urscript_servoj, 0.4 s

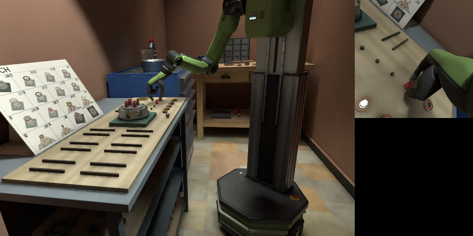R joints 2 25 107 -82 45, 479 -346 865, 0 0 -100, 77 -64 0, 13, tips 15 27 124, 15 66 125, 7 43 74, -10 40 66. Torso joints 761. Base. Camera 1108 610 1121, -59 -74 -31, -77 64 -5
servoj([0.0391, 0.4405, 1.8735, -1.4272, 0.7847])
rq_move(221)
set_thumb([0.015, 0.027, 0.124])
set_index([0.015, 0.066, 0.125])
set_middle([0.007, 0.043, 0.074])
set_ring([-0.010, 0.040, 0.066])
set_torso([0.761])
set_base([0.000, 0.000, 0.0000])

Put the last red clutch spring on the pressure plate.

servoj([0.0323, 0.4352, 1.8520, -1.3945, 0.7752])
rq_move(233)
set_thumb([0.015, 0.031, 0.124])
set_index([0.015, 0.063, 0.125])
set_base([0.000, 0.000, -0.0003])
